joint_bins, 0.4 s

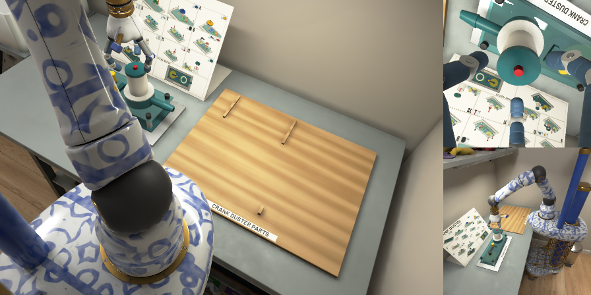R joints -68 38 -37 95 24 54 -63, 441 320 198, 6 -2 -100, 6 100 -2, 71, tips 0 -44 146, 37 22 146, -38 22 146. Torso joints 594. Base. Camera -104 -200 785, 56 24 -79, 48 -87 7

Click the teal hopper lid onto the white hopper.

113 95 118 141 108 142 140 135 128 129 129 127 128 128 128 128 128 128 128 128 128
